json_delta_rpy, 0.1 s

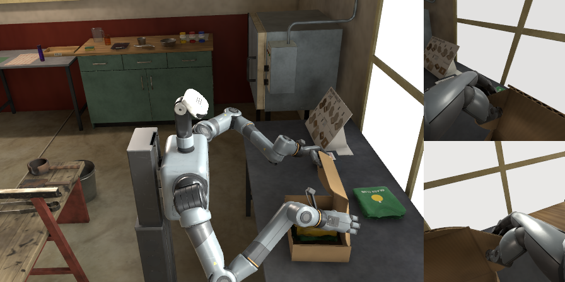R 637 -186 243, 50 62 -61, 83 -54 12, 25, tips 17 26 123, 25 67 124, 6 68 124, -14 68 121. L 652 175 249, 62 -46 -64, -65 -76 -8, 18, tips 17 -30 124, 25 -64 125, 6 -64 125, -14 -64 121. Base. Camera 192 -1305 1210, -3 87 -48, 100 1 -4

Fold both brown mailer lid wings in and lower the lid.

{"right": {"position": {"x": -0.3, "y": -1.0, "z": -0.3}, "rotation": {"roll": 0.2, "pitch": 0.1, "yaw": 0.1}}, "left": {"position": {"x": -0.1, "y": -0.3, "z": 0.1}}}
